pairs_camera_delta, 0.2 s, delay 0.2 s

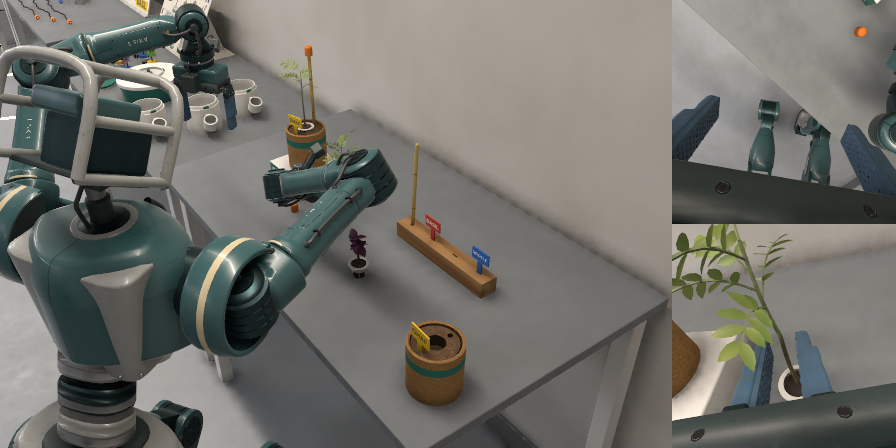R 16 -108 1551, 65 -13 74, 72 39 -57, 22. L -273 -226 1433, 5 82 57, 89 22 -40, 110. Base. Camera 1675, -5 -82 -57

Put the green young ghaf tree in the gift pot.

R: position x=+0 y=+0 z=+0 grip=-22 | base forward=+0 left=+0 turn_left=+0.0
